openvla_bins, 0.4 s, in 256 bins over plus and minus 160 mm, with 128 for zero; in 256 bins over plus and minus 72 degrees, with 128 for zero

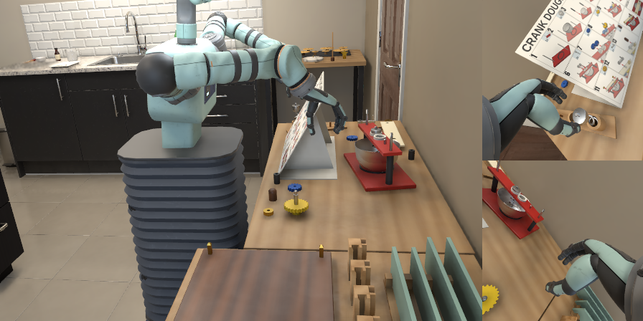R 205 -76 1120, 7 93 37, 100 -9 3, 46, tips 12 10 105, 20 68 106, 5 69 105. L 224 -264 1854, 7 93 36, -79 -17 59, 50, tips 13 -8 105, 20 -71 105, 5 -70 105. Base. Camera 605, -7 -93 -36

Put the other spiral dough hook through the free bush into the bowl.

128 128 128 128 128 128 147 128 128 128 128 128 128 128 128 128 128 152 137 128 128 128 116 128 123 128 128 134 128 128 135 128 128 128 128
